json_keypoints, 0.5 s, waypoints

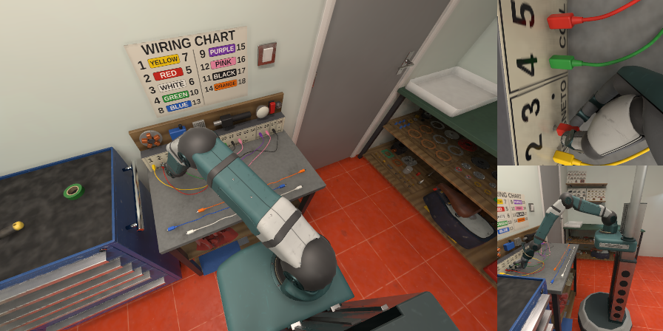R 689 357 48, 69 68 -25, 3 -37 -93, 0, tips 16 36 124, 16 57 125, 6 45 63. Base. Camera 10 150 828, 57 -19 -80, -32 -95 0
{"arm": {"points": [606.7, 275.2, 78.2, 689.0, 360.7, 57.3, 689.6, 353.2, 38.7], "thumb": [16.2, 35.9, 124.2], "index": [15.9, 57.2, 125.1], "middle": [6.5, 44.7, 62.7]}, "base": [0.0, 0.0, 0.000]}

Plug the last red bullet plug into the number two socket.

{"arm": {"points": [610.5, 276.3, 78.6, 693.1, 361.5, 58.4, 693.7, 354.2, 39.8], "thumb": [20.7, 65.8, 110.8], "index": [22.0, 28.9, 110.6], "middle": [6.4, 44.1, 63.3]}}
